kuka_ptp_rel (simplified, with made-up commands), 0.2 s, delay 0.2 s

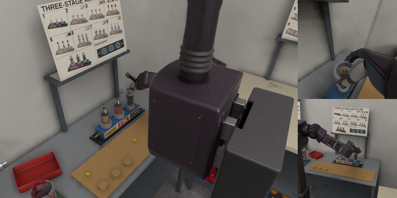R joints 15 54 -27 87 9 -55 119, 535 -435 170, 56 15 -81, 26 -97 0, 52, tips 12 -1 105, 21 64 105, 6 65 105, -9 36 47, -18 35 42. Torso joints 851. Base. Camera -91 410 852, 42 -70 -58, -85 -53 2

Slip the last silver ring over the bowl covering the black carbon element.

PTP_REL {A1 -0.27, A2 -1.63, A3 -0.13, A4 -2.44, A5 -1.73, A6 1.89, A7 0.40}
GRIP(37.6)
